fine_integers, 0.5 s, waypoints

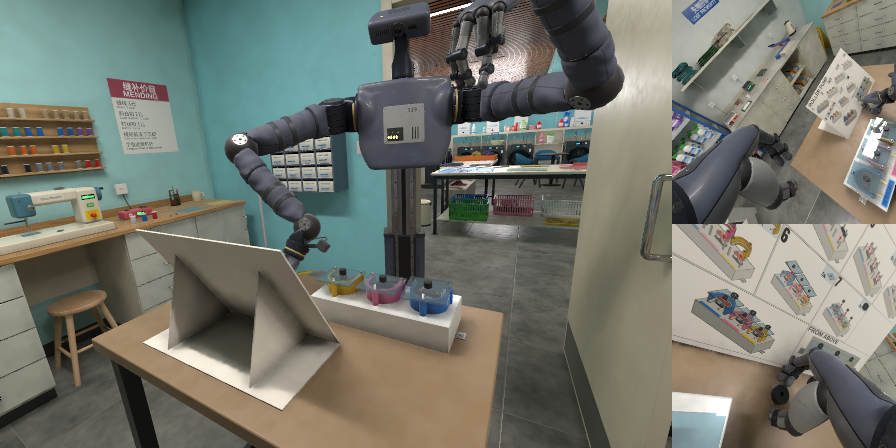R 460 -320 15, 1 0 -100, 74 -67 1, 38, tips 15 20 125, 24 73 125, 7 73 125, -10 40 66, -21 39 59. L 571 102 502, 0 0 -100, -65 76 0, 25, tips 15 -27 124, 24 -67 125, 6 -66 125, -10 -40 66, -21 -39 59. Base. Camera 1137 -21 415, -95 -20 -25, -19 98 -7
46008,-31991,1509,28693,12725,132,3805,1462,2012,12461,2394,7297,12547,657,7335,12505,-979,4049,6640,-2149,3865,5945,57074,10158,50211,10895,-29461,-39,2494,1500,-2672,12408,2393,-6707,12520,606,-6625,12500,-961,-4046,6555,-2145,-3906,5932,0,0,0

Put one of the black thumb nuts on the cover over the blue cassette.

45978,-32003,1467,28695,12714,128,2114,1467,2896,12473,2395,6323,12551,655,6466,12506,-982,4064,6594,-2128,3859,5946,57105,10173,50180,10894,-29459,-42,2490,1487,-2635,12454,2397,-6724,12524,608,-6642,12506,-963,-4054,6475,-2143,-3922,5931,1,0,0
